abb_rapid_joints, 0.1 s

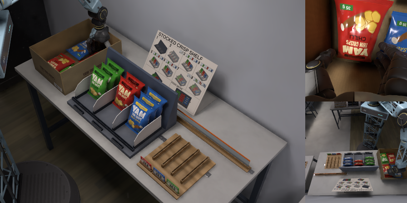R joints -53 84 -4 67 7 30 -86, 543 578 24, -1 -3 -100, -67 74 -1, 125, tips 0 -75 176, 30 73 178, 0 73 178, -30 73 178. Torso joints 874. Base. Camera 553 -1256 1472, 11 69 -72, 99 -16 0
MoveAbsJ [-52.9,84.5,-4.3,67.1,7.5,30.0,-86.1], vmax, fine, tool0;
g_MoveTo 124.9;
Set_thumb [0.0,-75.1,176.3];
Set_index [30.3,73.1,178.1];
Set_middle [0.0,73.1,178.2];
Set_ring [-30.3,73.2,178.5];
Set_torso [874.1];
Set_base [0.0,0.0,0.0];

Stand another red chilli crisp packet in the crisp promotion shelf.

MoveAbsJ [-52.9,85.1,-4.4,66.5,7.6,30.0,-85.7], vmax, fine, tool0;
g_MoveTo 125.2;
Set_thumb [0.0,-75.5,176.2];
Set_index [30.3,73.6,178.0];
Set_middle [0.0,73.6,178.1];
Set_ring [-30.3,73.6,178.4];
Set_base [-0.2,0.0,0.0];
